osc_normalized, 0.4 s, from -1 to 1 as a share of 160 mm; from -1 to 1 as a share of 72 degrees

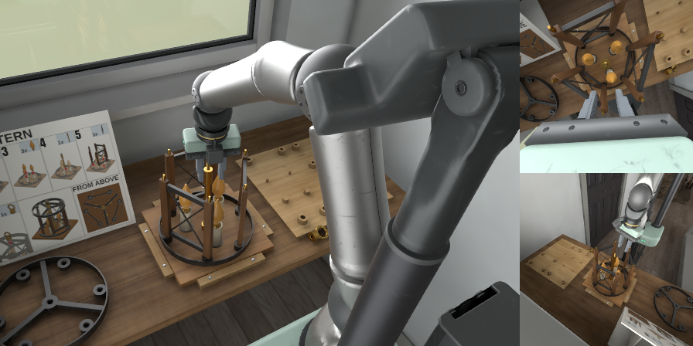R 471 60 1019, 7 -4 -100, -29 -96 2, 34. Camera -203 416 1719, 60 -44 -67, -51 -85 10

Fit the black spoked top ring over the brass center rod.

[-0.027, 0.587, -0.148, -0.005, 0.022, 0.246, 0.39]
